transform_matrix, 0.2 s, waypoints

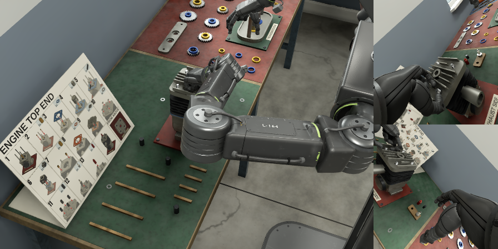R 455 -290 1065, -1 0 -100, 97 26 -1, 74, tips 12 -4 105, 20 83 105, 5 83 106, -8 34 55, -18 33 50. L 502 -16 1015, 11 -4 -99, -89 44 -12, 11, tips 15 -23 90, 15 -55 91, 5 -38 54, -9 -35 48, -18 -35 44. Base. Camera 150 930 1954, 26 -63 -73, -92 -38 1
right matrix: -0.257 0.966 -0.007 0.455 0.966 0.257 -0.002 -0.290 0.000 -0.007 -1.000 1.065; gripper: 0.074; thumb: 0.012 -0.004 0.105; index: 0.020 0.083 0.105; middle: 0.005 0.083 0.106; ring: -0.008 0.034 0.055; little: -0.018 0.033 0.050
left matrix: -0.438 -0.892 0.109 0.502 -0.899 0.436 -0.044 -0.016 -0.008 -0.118 -0.993 1.015; gripper: 0.011; thumb: 0.015 -0.023 0.090; index: 0.015 -0.055 0.091; middle: 0.005 -0.038 0.054; ring: -0.009 -0.035 0.048; little: -0.018 -0.035 0.044
base: 0.000 0.000 0.000

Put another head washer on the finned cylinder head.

right matrix: -0.263 0.965 -0.008 0.455 0.965 0.263 -0.003 -0.290 -0.001 -0.008 -1.000 1.065; gripper: 0.073; index: 0.020 0.082 0.105; ring: -0.008 0.034 0.056; little: -0.017 0.033 0.050
left matrix: -0.447 -0.888 0.105 0.504 -0.894 0.445 -0.045 -0.013 -0.007 -0.114 -0.993 1.032; gripper: 0.016; thumb: 0.014 -0.020 0.090; index: 0.014 -0.059 0.091; middle: 0.005 -0.038 0.059; ring: -0.009 -0.035 0.050; little: -0.018 -0.035 0.047
